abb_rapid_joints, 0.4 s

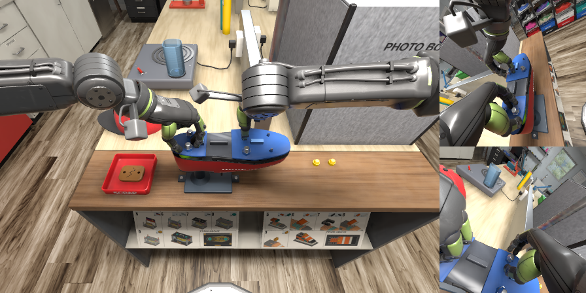R joints 100 29 -97 117 57 -87 95, 474 -61 1008, 3 -1 -100, 99 -10 4, 27, tips 15 26 124, 23 67 125, 6 68 125, -10 41 60, -22 40 54. L joints 107 48 -107 119 92 -43 11, 424 77 1008, 0 -4 -100, -49 87 -3, 25, tips 15 -28 124, 24 -67 126, 6 -67 125, -10 -42 59, -22 -41 54. Torso joints 423. Base. Head 0 50. Camera 101 1 1387, 64 0 -77, 0 -100 0
T_ROB_R: MoveAbsJ [99.7,29.0,-97.0,116.7,57.4,-87.1,95.4], vmax, fine, tool0;
T_ROB_R: g_MoveTo 26.5;
T_ROB_R: Set_thumb [14.6,25.9,124.1];
T_ROB_R: Set_index [23.5,67.3,125.2];
T_ROB_R: Set_middle [6.0,67.5,125.0];
T_ROB_R: Set_ring [-10.0,41.5,59.8];
T_ROB_R: Set_little [-21.9,40.1,53.9];
T_ROB_L: MoveAbsJ [107.4,48.3,-107.0,119.1,91.7,-42.6,11.4], vmax, fine, tool0;
T_ROB_L: g_MoveTo 24.6;
T_ROB_L: Set_thumb [15.5,-27.6,124.2];
T_ROB_L: Set_index [23.8,-67.3,125.5];
T_ROB_L: Set_middle [6.4,-67.1,125.4];
T_ROB_L: Set_ring [-10.3,-41.6,59.1];
T_ROB_L: Set_little [-22.3,-40.9,54.3];
Set_torso [422.9];
Set_base [0.0,0.0,0.0];
Set_head [0.0,50.0];

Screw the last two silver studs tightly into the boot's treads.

T_ROB_R: MoveAbsJ [98.7,40.0,-96.5,117.3,62.7,-62.2,58.7], vmax, fine, tool0;
T_ROB_R: g_MoveTo 24.7;
T_ROB_R: Set_thumb [14.6,27.1,124.1];
T_ROB_R: Set_index [23.6,66.6,125.1];
T_ROB_R: Set_middle [6.5,66.4,125.0];
T_ROB_R: Set_ring [-10.0,40.6,65.0];
T_ROB_R: Set_little [-20.8,38.9,58.8];
T_ROB_L: MoveAbsJ [107.9,43.3,-105.3,128.5,62.7,-61.1,69.0], vmax, fine, tool0;
T_ROB_L: g_MoveTo 24.5;
T_ROB_L: Set_thumb [15.7,-27.6,124.3];
T_ROB_L: Set_index [23.4,-66.8,125.8];
T_ROB_L: Set_middle [6.3,-67.4,125.4];
T_ROB_L: Set_ring [-10.2,-40.2,65.5];
T_ROB_L: Set_little [-21.4,-39.3,58.5];
Set_base [-0.1,0.0,0.0];
